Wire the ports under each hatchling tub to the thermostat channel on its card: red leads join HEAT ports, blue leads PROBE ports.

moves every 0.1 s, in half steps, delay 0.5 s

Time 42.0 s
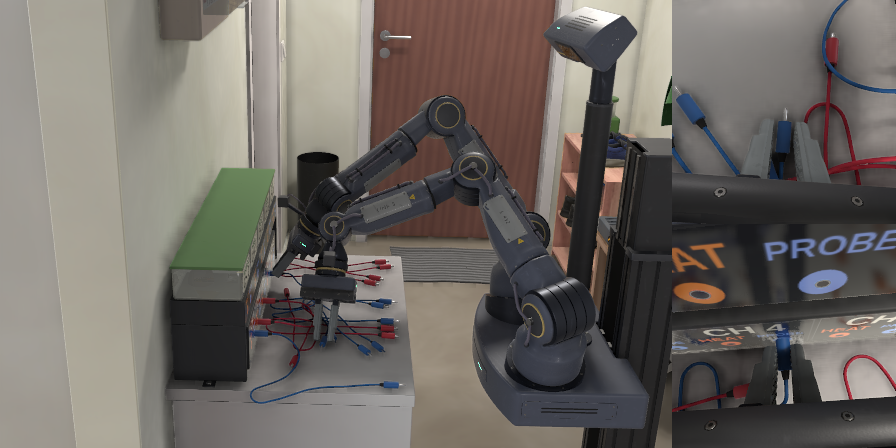C521 R467704708442582500502501600011e562616736 L497711639491582443401501516018e575637684

hold
hold
hold
hold
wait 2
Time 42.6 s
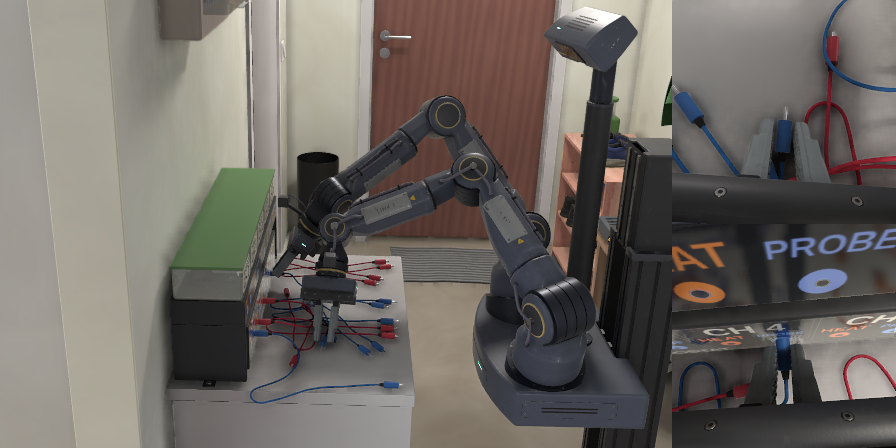C521 R467704708442582500502501600011e562616736 L497711639491582443401500516018e575637685

R504498499500500500513
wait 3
R504498499
hold
R507492499501498499500 L504500499
R514478500501494499500 L503492500500502497500
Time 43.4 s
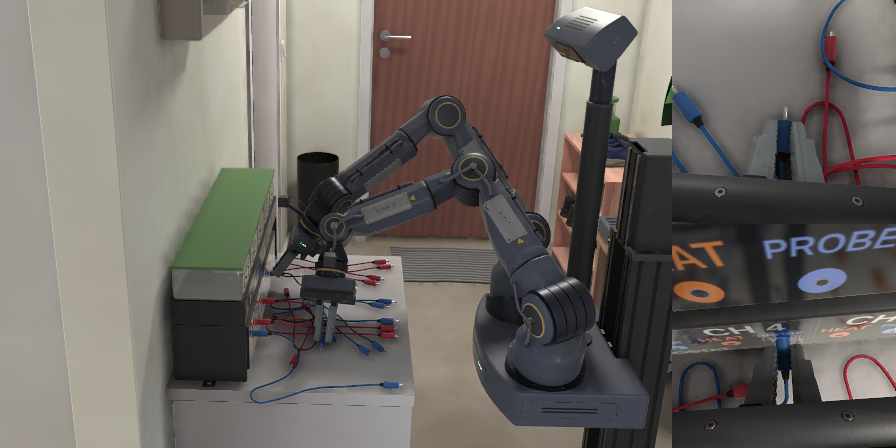C521 R467704708442582500502501600011e563616736 L496711639490582443401499516011e575637685

R528464503500478500500 L500480503501510499500
R544460507500456500500 L494466506500518500500
R555466510500438500500 L490462510500524500500
R557478511500428500500 L486466514500530500500
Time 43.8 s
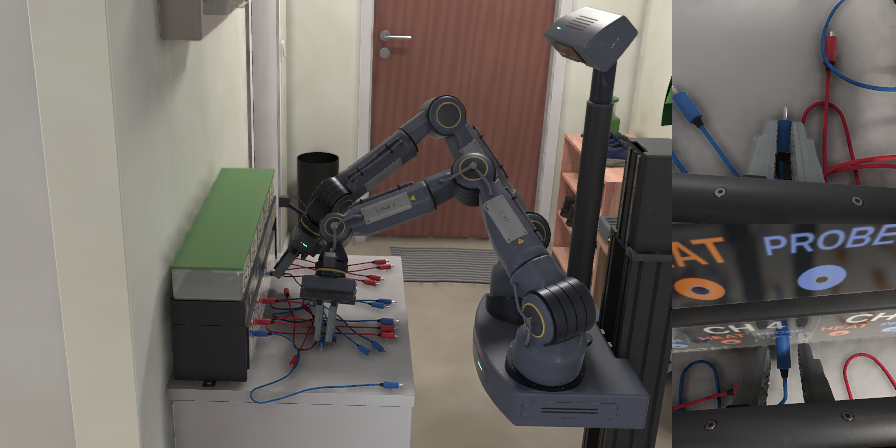C521 R468704708442582500502501600024e563616736 L496711639490582443401499516011e575637685

R557486511500426500500 L485472513500534500500
R558492512499422501500 L483476514500538500500e521476487
R562494514497416500500 L482480516500540500500
R565498517499412499500e506558582 L480486517500542500500
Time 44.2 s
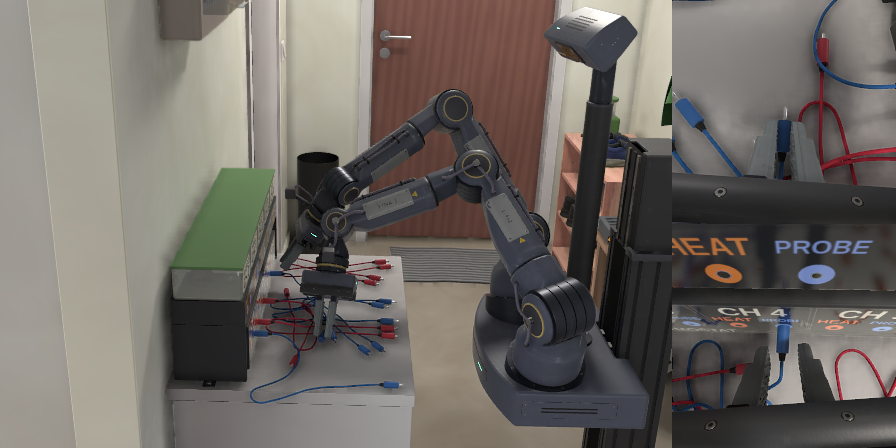C521 R473698708444582491485500599024e569614744 L496707640487582444403500523011e577634683

R568500519500408500500e493562572 L479490518501546501500
R571504522500404500500 L479492521501546501500
R572504524499402499500 L479494521500546500500
R571506525499402499500 L476498521500548500500
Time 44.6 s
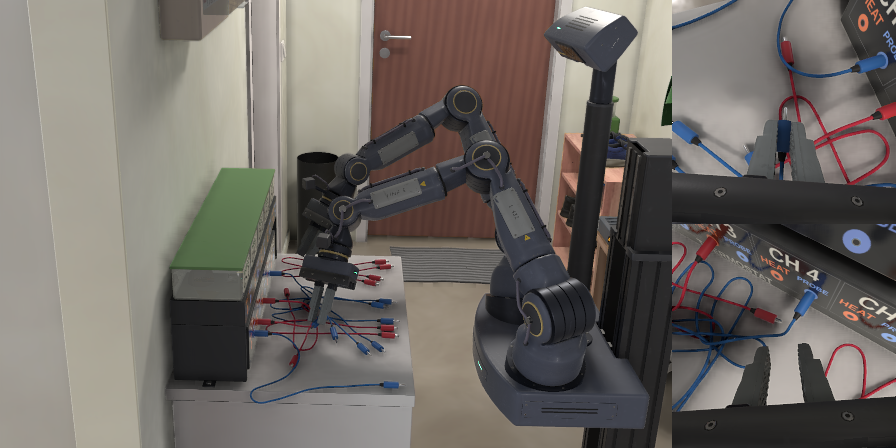C521 R485695711456582464436500577024e577618764 L492701643474582449411501546011e581628681

R568506528499404499500 L476498519501548501500
R568508528501400499500 L476500521501548501500
R564508529501402499500 L476502521500546500500
R560508531501402499500 L473506521500546500500
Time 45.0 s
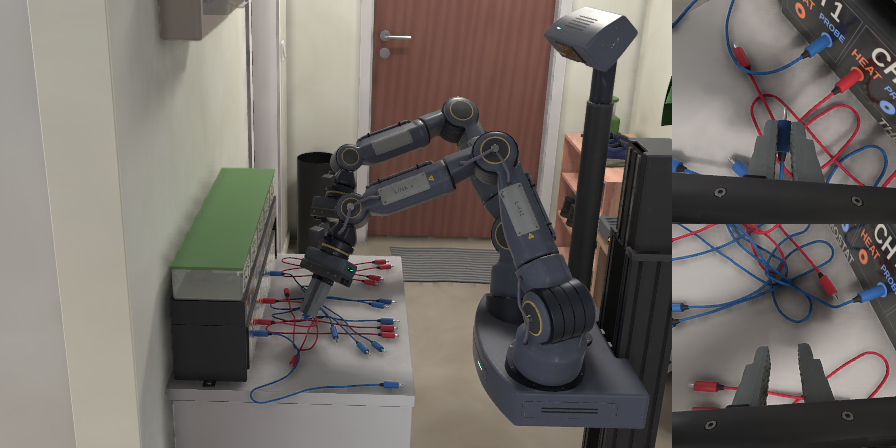C521 R499695716487582445403499523024e577629779 L487699647459582460430500572011e584622675

R557510534501400499500 L469510520500546500500
R552512532501402499500e467502473 L468512519501540501500
R551514534501402499500e479480465 L469512514501532501500
R544514532501412499500e487482473 L475510509500520500500
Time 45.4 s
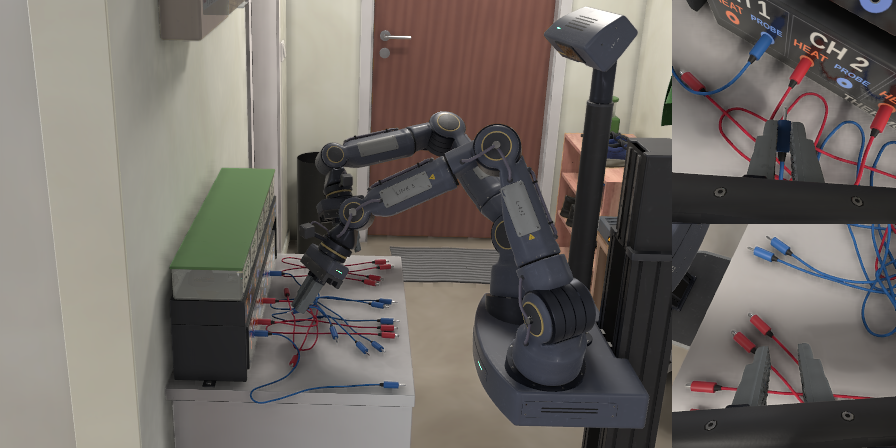C521 R513696722526582449412499453024e570639782 L482699652448582477460500592011e583615665

R535516527500424500500 L482508504501512499500
R526520520500442500500 L490506501
R516520513500462500500
R509514506500480500500 L501498501
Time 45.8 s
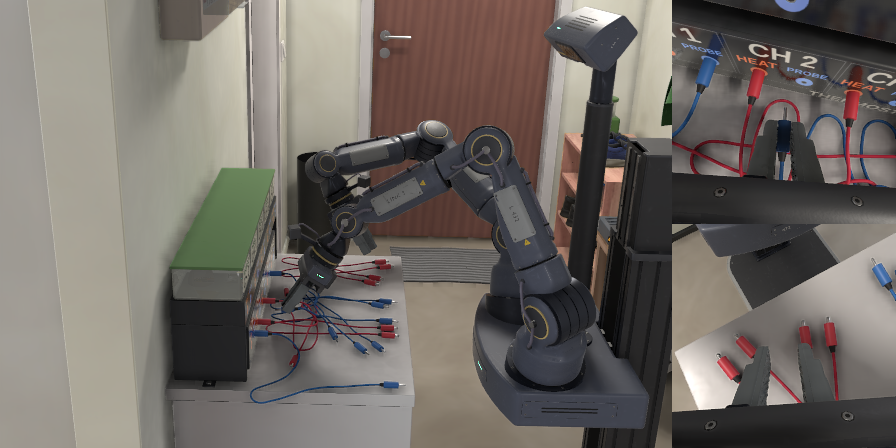C521 R524698729553582479464499407024e562643779 L475701657443582494491501600011e575612652

R504506501
hold
hold
R501500499
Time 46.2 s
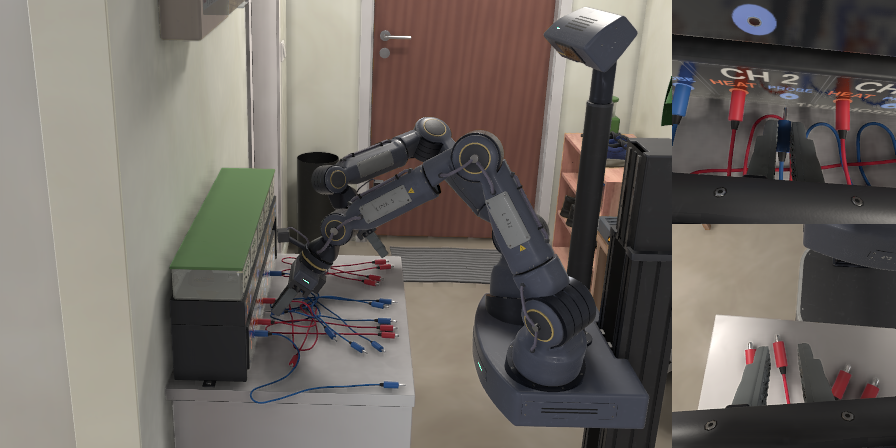C521 R532702735557582511519500402024e561640775 L471703658443582501502500600011e570613647

R501504499 L497500500
R501508499500502500500 L493500501
R501508499 L490498501
R503508500500502500500 L492498500
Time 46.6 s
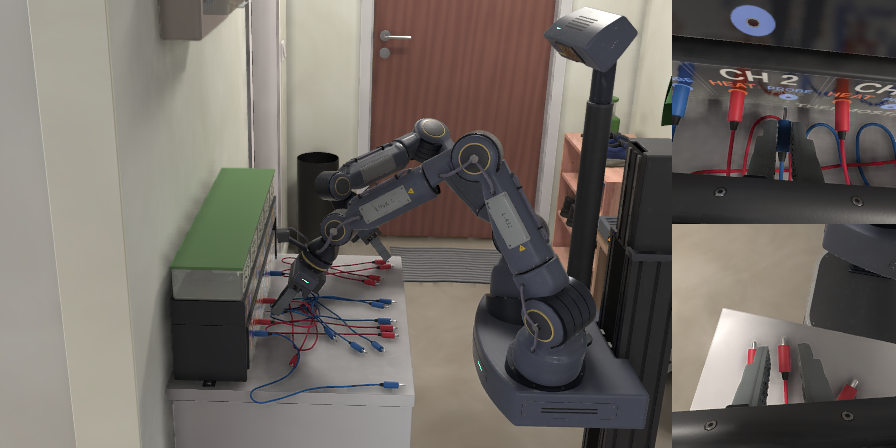C521 R533704736555582516528500404024e560641776 L471703658443582501502500600011e570613647

R503508500 L492498497
R501510499501502501500 L492498497
R501510499 L490498499
R501508499 L490500499
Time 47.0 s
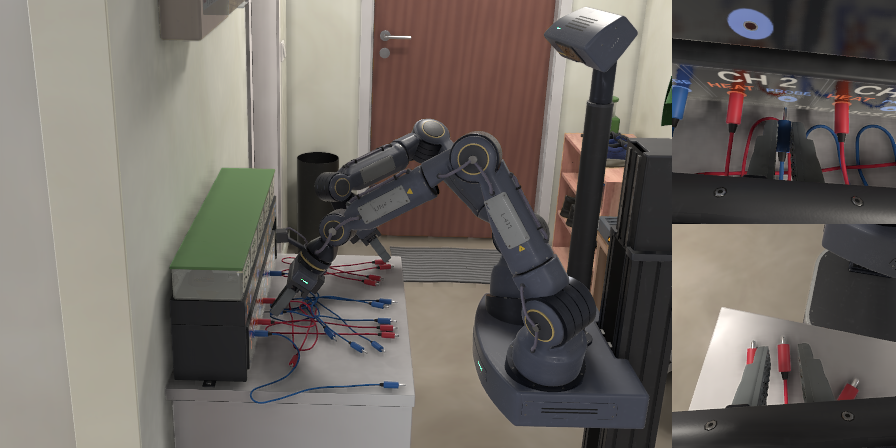C521 R533705736556582515527500404024e560642776 L470704659443582501501500600011e569614648

R501508499 L490500499
R501508499 L492500497
R500510500 L490498499
R499510499 L489498497
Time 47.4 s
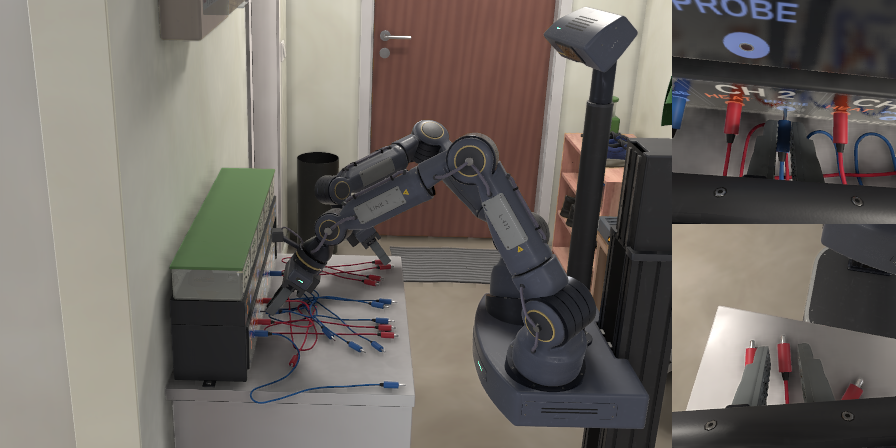C521 R533707737556582515526500403024e560642776 L468703659443582501501500600011e568615647

R499510499 L484498499
R500508497 L482498499500500503500
hold
R499500499
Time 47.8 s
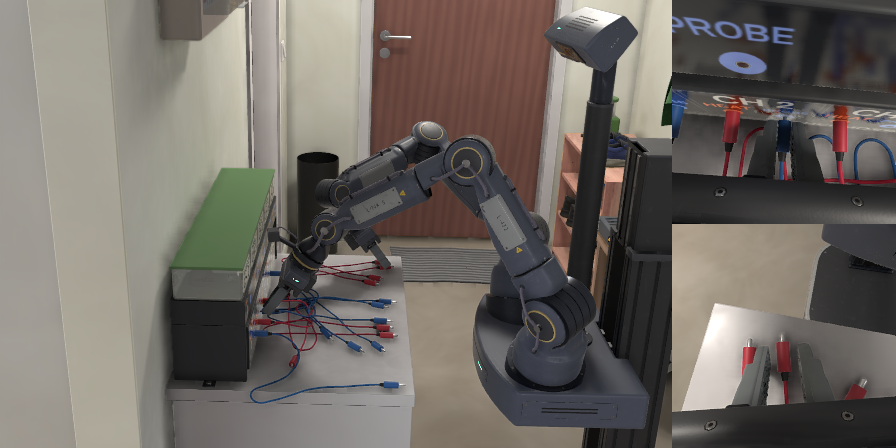C521 R533709737555582515525500403024e559643776 L466703659443582501502500600011e566616647

R499500499500500500476
hold
hold
hold
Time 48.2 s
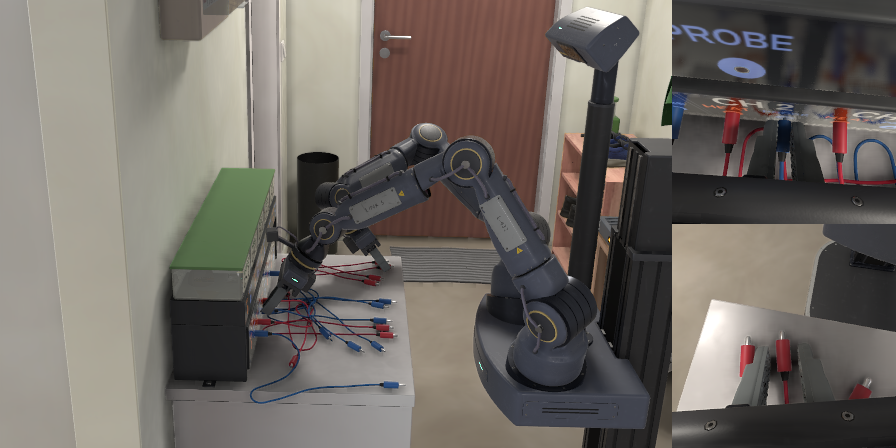C521 R533711737555582515525500403024e558645776 L466703659444583501502500600011e565616647

hold
hold
hold
hold
L479498499
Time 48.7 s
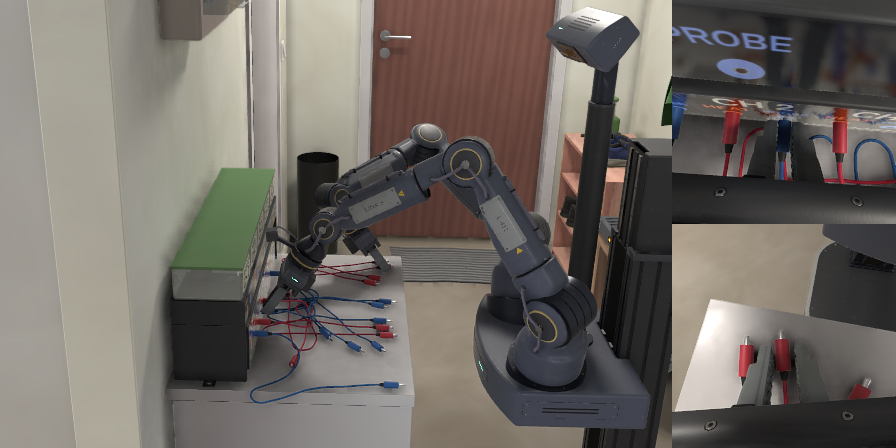C521 R533712736556582515525500403013e558645776 L466703659445583501502500600011e565616647

L476496499
L473496499
L470496499
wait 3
L467496499
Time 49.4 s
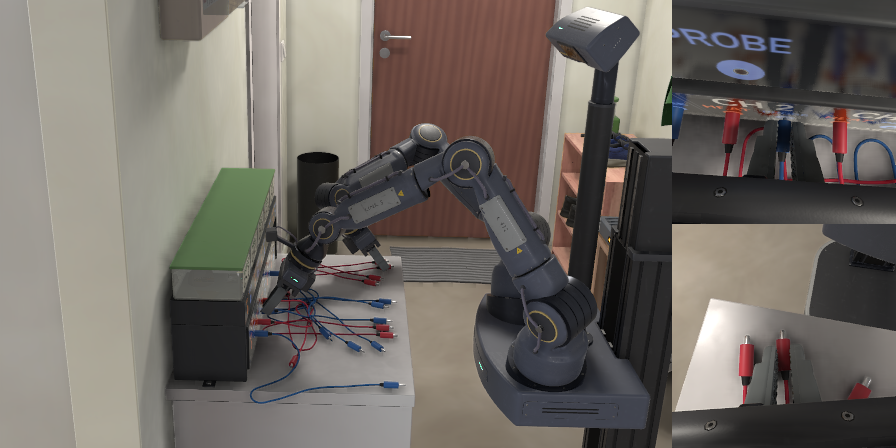C521 R533712736555582515525500403011e558645776 L466703659445584500502501600011e565616647

hold
L465496499
L462496499
hold
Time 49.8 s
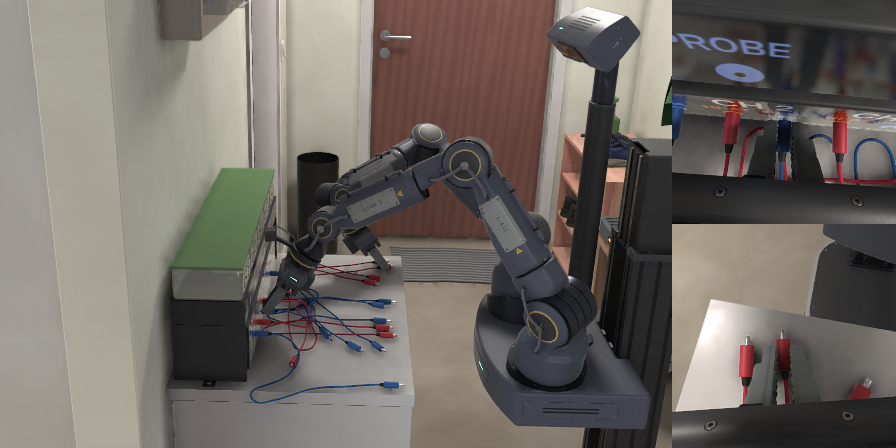C521 R533712737555582515525500403011e558645776 L466703659446584500502501600011e565617647

hold
L467496499
L475496497
L493496499
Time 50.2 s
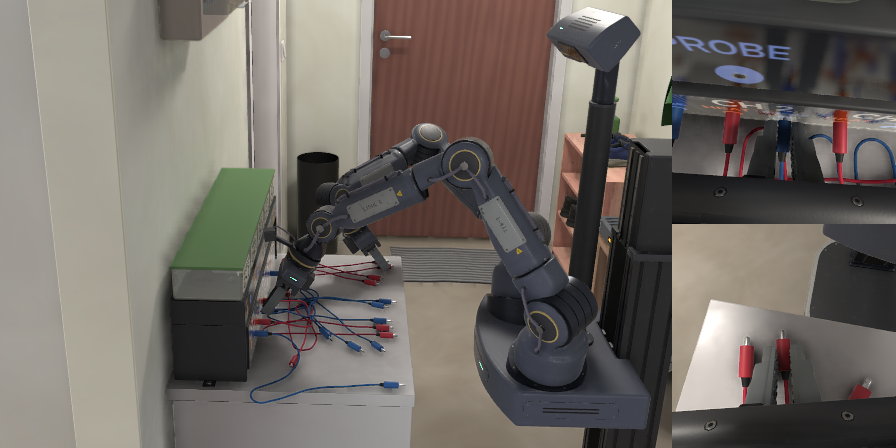C521 R533711737555582515525500403011e558645776 L466703659447585500502501600011e564617647

L507496499
L520496497
L531496497
L531496497
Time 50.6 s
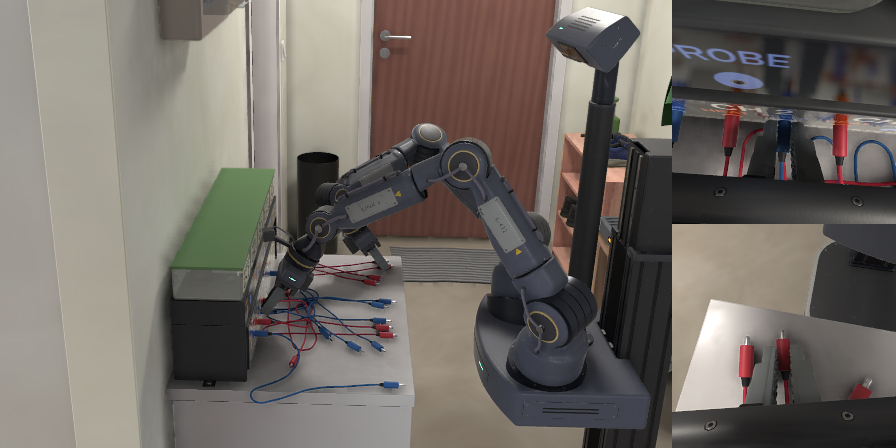C521 R533712737556582515525500403011e558645776 L465704659447585500502501600011e564617647

L523496497
R501500499500500500500
hold
hold
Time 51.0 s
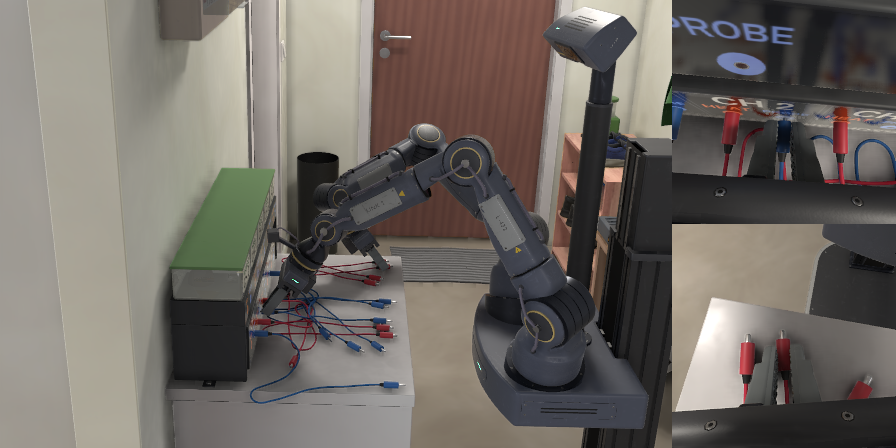C521 R532711737556581515525500403011e558645776 L466704659443582501502500600011e566616648

L500498500
L496500501
L492500503
L490498501
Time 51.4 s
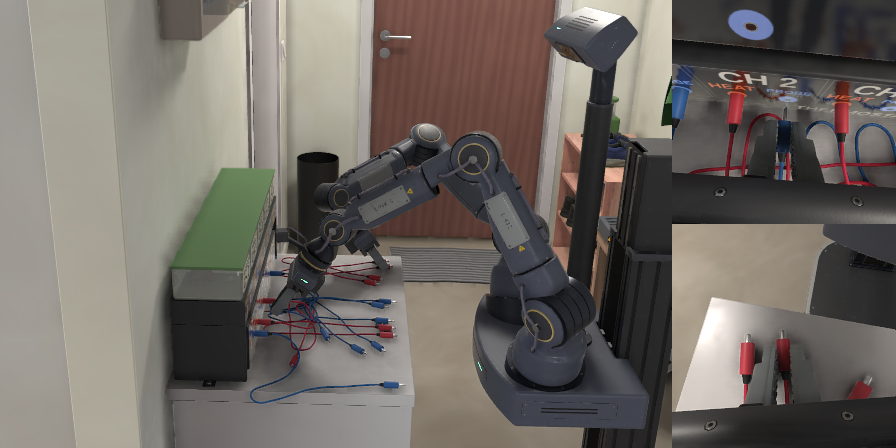C521 R532712737556582515525500403011e558644776 L470703658443582501502500600011e569614647

L490498499
L490498499
L489498500
L489498500
L489496500
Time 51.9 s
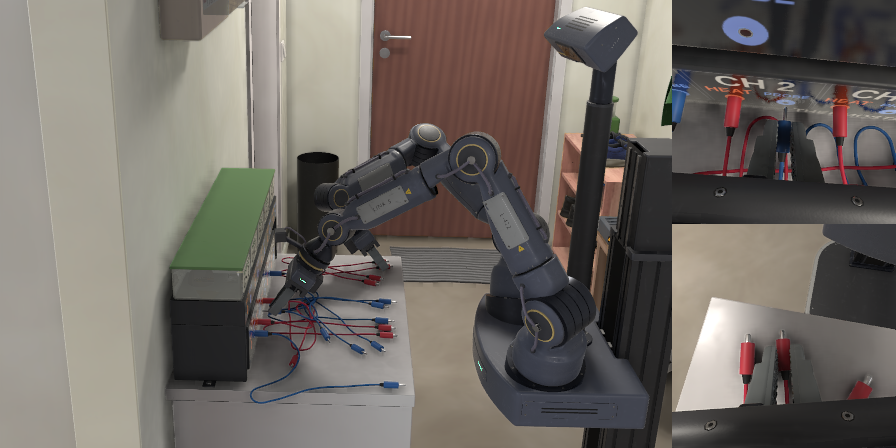C521 R532712737556582515525500403011e558644776 L469704659443582501502500600011e569614648

L489496500
L487496501
L487496501
L489496500
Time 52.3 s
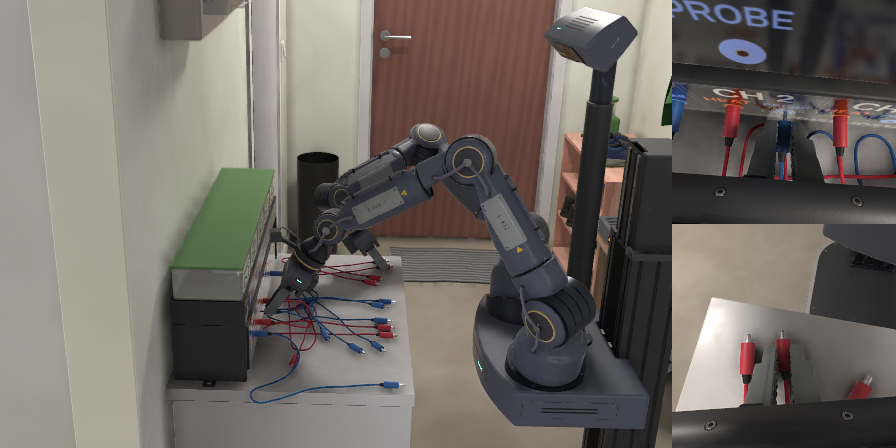C521 R532712737556582515525500403011e558644776 L467704659443582500501501600011e567615648

hold
hold
L497496500
L503498500
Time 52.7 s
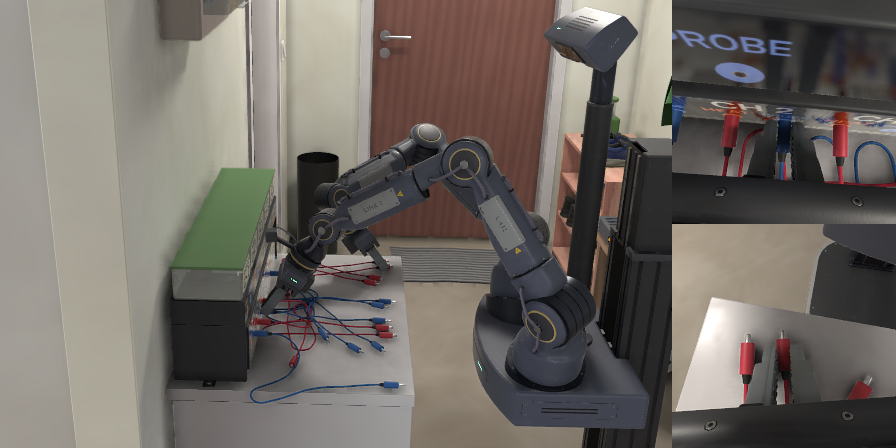C521 R532712737556582515525500403011e558644776 L465704659444583500501501600011e565616648

L506498500
hold
hold
L504498501500502500513
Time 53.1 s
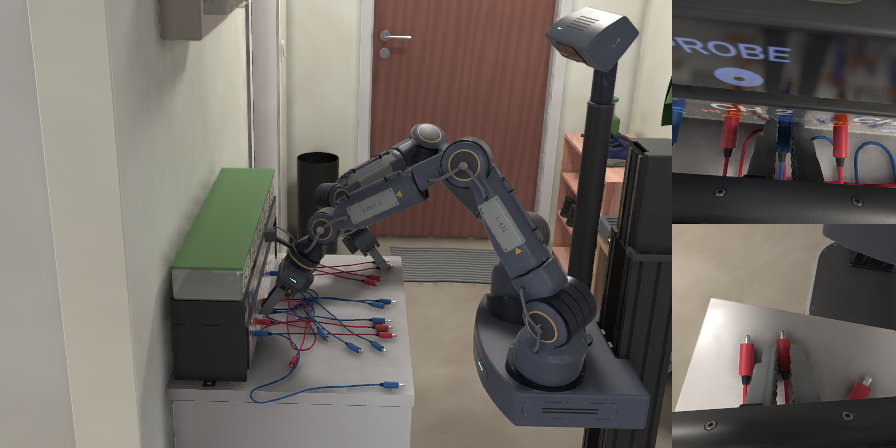C521 R532712736556582515525500403011e558645776 L465704659444583500502501600011e565617647

hold
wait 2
L504498499
L503498497
R501498499 L503496497
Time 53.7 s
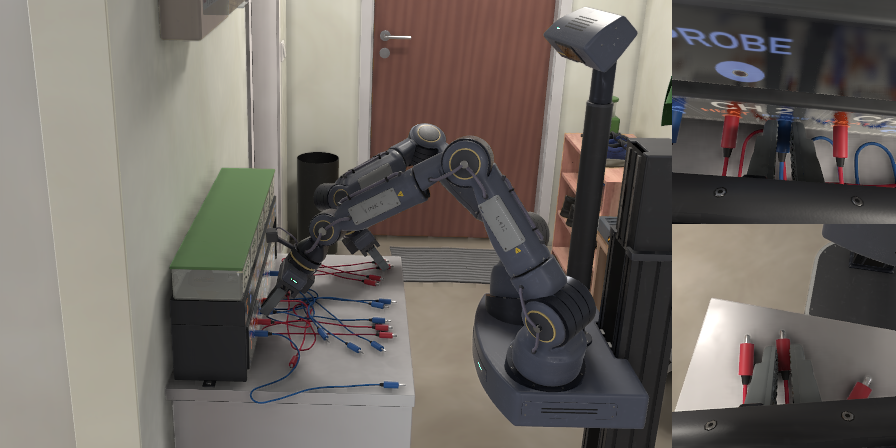C521 R532711736556581515525500403011e558645776 L465704659443582500502501600011e566616648

R499484499500506500500 L510486499500504500500
R497466497500514500500 L520472497500510500500
R490452490500534500500 L537462497500528500500
R483450483500558500500 L549464496500548500500
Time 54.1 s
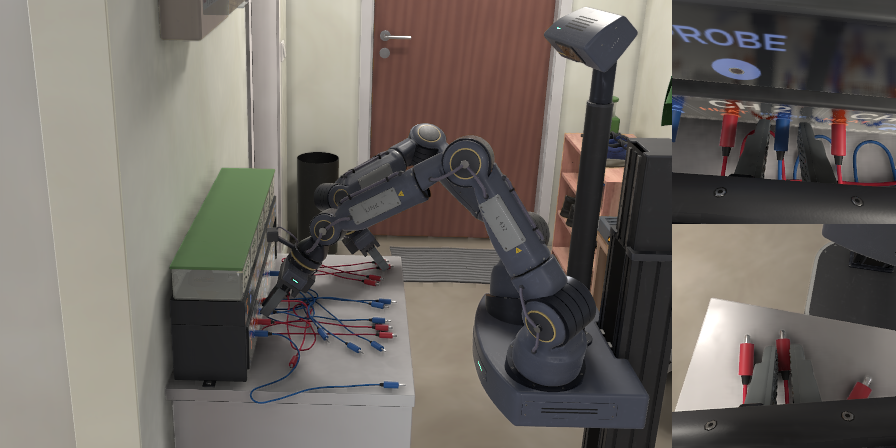C521 R532712736556582515525500403011e558645776 L465704659443582501502501600024e566616648

R472456478500578500500 L562474494501568499500
R465464476501592501500e526488514 L569482493501582499500
R460476475500596500500 L569488493500588500500
R459482476500596500500 L571492494500590500500
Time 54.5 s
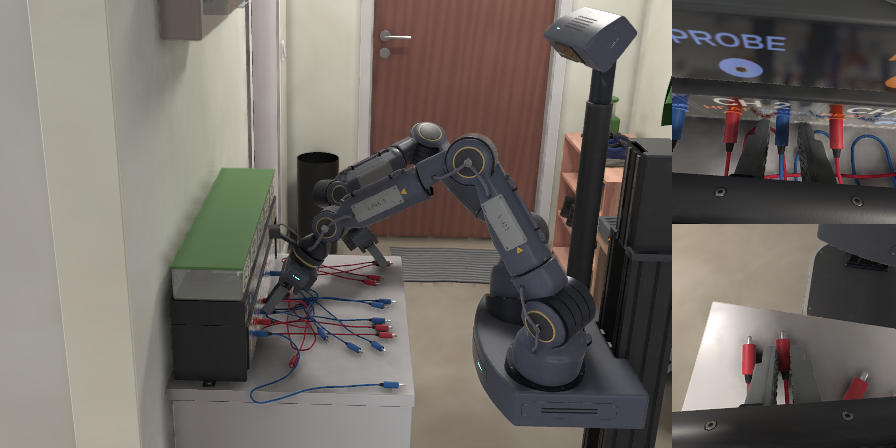C521 R532707736557582510518500402011e560642776 L468700659443582504508501600024e569612641

R455486478500600500500 L572496493500592500500e497520418
R453488479501598501500 L571500491503590500500e490522445
R449492480500598500500 L571502491501590499500e480524458
R445494482500598500500 L571504488501590499500e472526469
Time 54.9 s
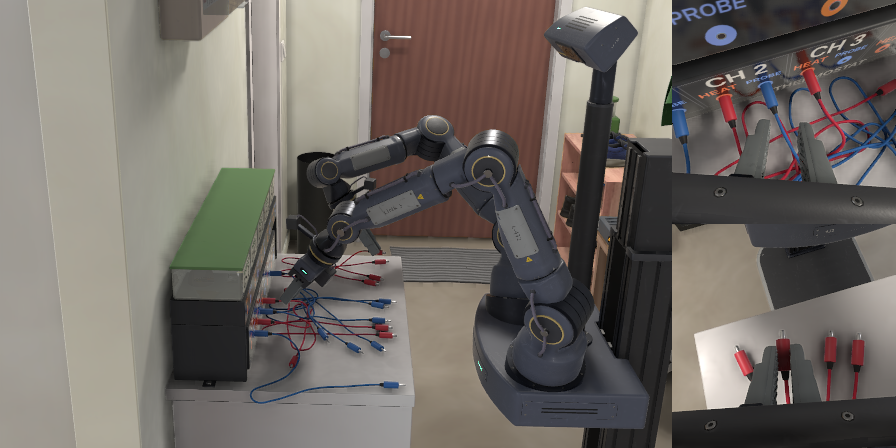C521 R526699732555582482468500405011e564639777 L479695658451582528549500587024e572608618

R443498483500598500500 L569506487501592499500
R442500485501598501500 L568506486501592499500
R442502488501600501500 L564506484500592500500
R443504489501596501500 L561508484500590500500
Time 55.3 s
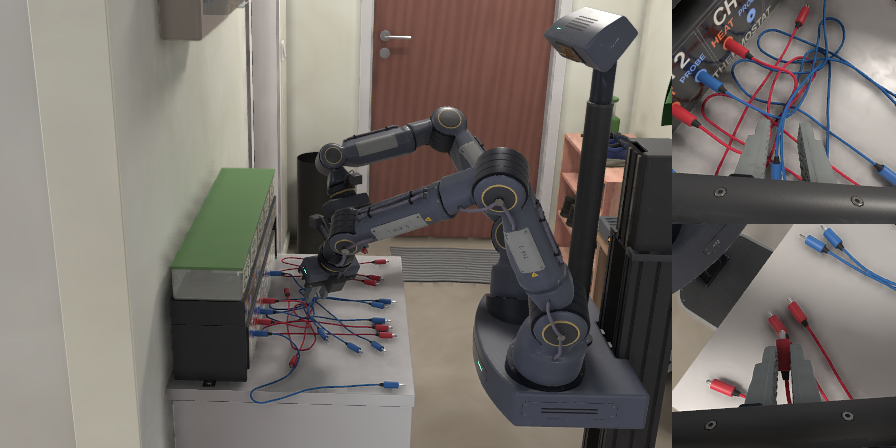C521 R517696727529582451414500449011e573634780 L493694657477582552592501540024e573612600

R445506490501592501500 L555510484500586500500
R448508490501586501500 L549510484500580500500
R450508493500580500500 L542508486499574499500
R450510493500576500500 L540508486499570499500
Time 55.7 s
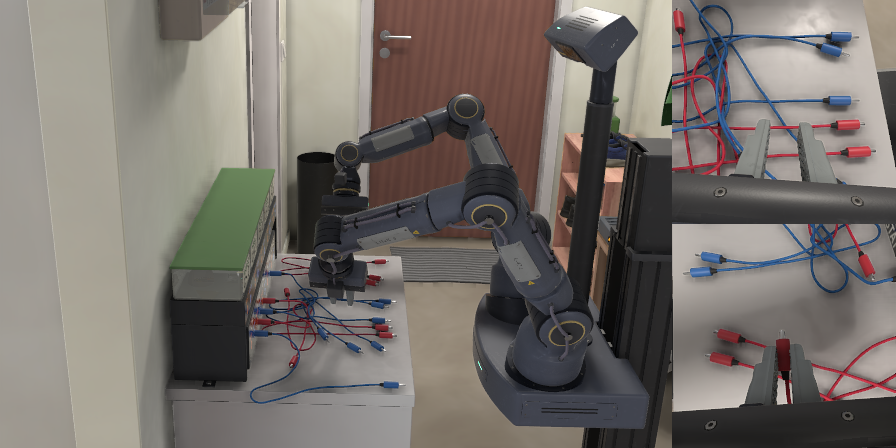C521 R504696724490582444402501519011e583624777 L508695655514582555597501475024e567617595

R452512495501570501500 L534510486500564500500
R449514495501566501500 L534514486500564500500
R445518496500562500500 L532518487500562500500
R450520499500546500500 L524522490500548500500
